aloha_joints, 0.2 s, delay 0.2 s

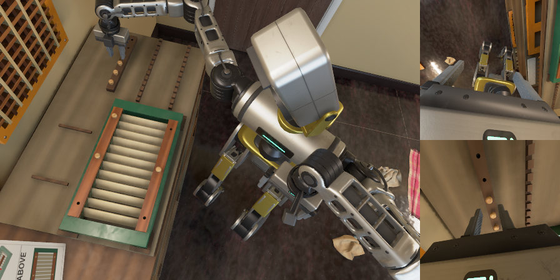R joints 80 124 -86 83 -84 86 -70, 108 -682 106, 0 0 -100, -50 87 0, 36. L joints 127 38 -79 131 -45 94 -81, 216 103 285, 0 0 -100, 0 -100 0, 110. Torso joints 372. Base. Camera 527 28 950, -41 -22 -89, -65 75 12
[2.220, 0.655, -1.371, 2.293, -0.790, 1.643, -1.418, 1.00, 1.396, 2.165, -1.509, 1.457, -1.462, 1.500, -1.229, 0.32, 0.372, 0.000, 0.000, 0.000]

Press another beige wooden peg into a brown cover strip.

[2.220, 0.654, -1.372, 2.292, -0.789, 1.643, -1.417, 1.00, 1.399, 2.161, -1.532, 1.449, -1.464, 1.479, -1.235, 0.32, 0.372, 0.000, 0.000, 0.000]
